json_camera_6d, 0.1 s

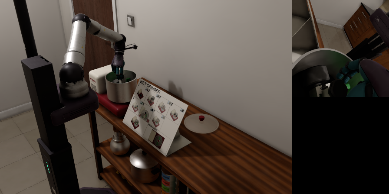R -162 -139 1909, 2 87 49, -12 49 -86, 51, tips 16 15 125, 24 82 126, 6 80 126, -10 40 59, -22 40 54. Base. Camera 1054, -3 -87 -50
{"arm": {"position": [-0.162, -0.139, 1.909], "rotation": [0.993, 0.042, -0.111, -0.117, 0.491, -0.863], "gripper": 0.051, "thumb": [0.016, 0.015, 0.125], "index": [0.024, 0.082, 0.126], "middle": [0.006, 0.080, 0.126], "ring": [-0.010, 0.040, 0.059], "little": [-0.022, 0.040, 0.054]}, "base": [0.000, 0.000, 0.000]}

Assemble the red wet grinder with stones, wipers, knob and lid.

{"arm": {"position": [-0.165, -0.139, 1.908], "rotation": [0.885, -0.244, 0.397, 0.465, 0.421, -0.779], "gripper": 0.050, "thumb": [0.016, 0.014, 0.125], "index": [0.024, 0.079, 0.126], "middle": [0.006, 0.080, 0.126], "ring": [-0.010, 0.040, 0.062], "little": [-0.021, 0.038, 0.057]}, "base": [0.000, 0.000, 0.000]}
